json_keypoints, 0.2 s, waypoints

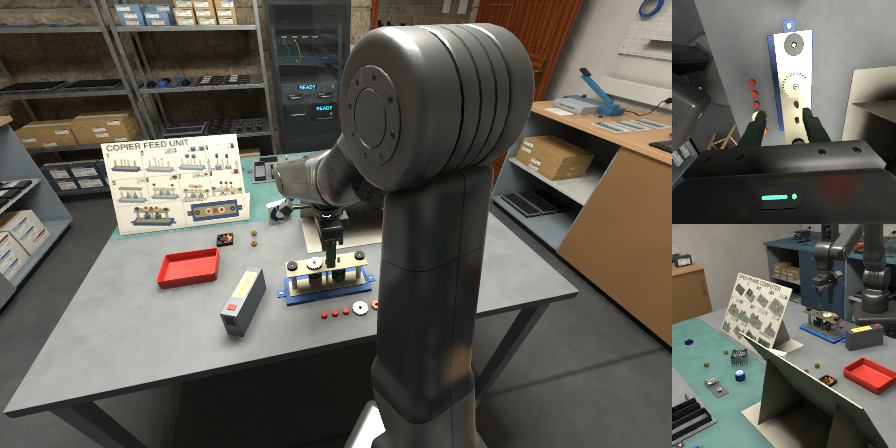R 330 338 141, 0 0 -100, 71 70 0, 52. Base. Camera -96 48 625, 67 42 -61, 53 -85 0
{"arm": {"points": [329.5, 338.1, 261.0, 304.0, 312.2, 141.1, 355.4, 362.9, 140.9]}, "base": [0.0, 0.0, 0.000]}

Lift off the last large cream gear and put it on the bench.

{"arm": {"points": [323.5, 369.1, 249.8, 297.7, 343.9, 129.8, 349.1, 394.6, 129.8]}}
